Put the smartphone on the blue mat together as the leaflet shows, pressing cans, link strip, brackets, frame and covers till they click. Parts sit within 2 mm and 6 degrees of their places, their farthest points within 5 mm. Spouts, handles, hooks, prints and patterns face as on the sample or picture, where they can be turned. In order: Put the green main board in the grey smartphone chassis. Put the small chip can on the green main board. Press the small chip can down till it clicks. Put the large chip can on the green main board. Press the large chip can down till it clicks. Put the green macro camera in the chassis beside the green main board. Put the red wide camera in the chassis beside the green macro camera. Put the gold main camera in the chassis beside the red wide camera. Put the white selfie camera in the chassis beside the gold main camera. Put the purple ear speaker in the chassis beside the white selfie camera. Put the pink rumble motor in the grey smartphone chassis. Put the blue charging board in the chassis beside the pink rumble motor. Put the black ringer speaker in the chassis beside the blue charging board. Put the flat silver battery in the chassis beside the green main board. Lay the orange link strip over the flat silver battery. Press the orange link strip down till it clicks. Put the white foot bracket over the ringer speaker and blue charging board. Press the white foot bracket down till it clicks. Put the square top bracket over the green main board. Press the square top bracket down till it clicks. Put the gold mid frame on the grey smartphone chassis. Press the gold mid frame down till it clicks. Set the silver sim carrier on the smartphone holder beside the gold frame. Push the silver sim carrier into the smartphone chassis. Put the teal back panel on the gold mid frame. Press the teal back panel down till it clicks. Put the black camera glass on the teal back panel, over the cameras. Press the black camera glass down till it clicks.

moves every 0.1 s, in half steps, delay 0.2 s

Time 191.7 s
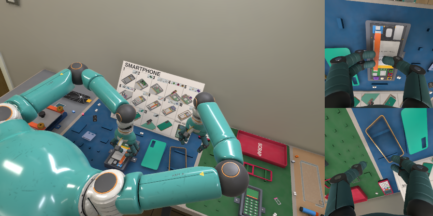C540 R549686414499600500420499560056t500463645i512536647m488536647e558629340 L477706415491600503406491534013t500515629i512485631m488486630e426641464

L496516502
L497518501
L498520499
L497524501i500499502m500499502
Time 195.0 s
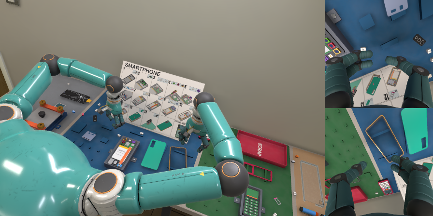C540 R549686414499600500420499560056t500463645i512536647m488536647e557629340 L459700462495600505438494579025t500522629i512480631m488480631e387640478

L464500595498534499500
L464500595498534499500
L466500596497534498500
L470500596497534498500
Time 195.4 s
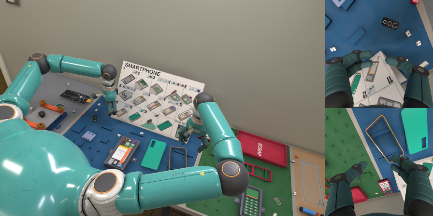C540 R549686414499600500420499560056t500463645i512536647m488536647e557629340 L451701483497600504460496592025t500522629i512480631m488480631e376642478

L479500596498536499500
L497502597498536499500
L513504598497536501500
L523510592497534501500
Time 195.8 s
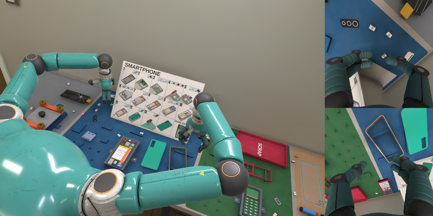C540 R549686414499600500420499560056t500463645i512536647m488536647e557629340 L445701505500600502486498599025t500522629i512480631m488480631e376645479

L530516580497530501500
L522526550500520500500
L510530519
L503522506
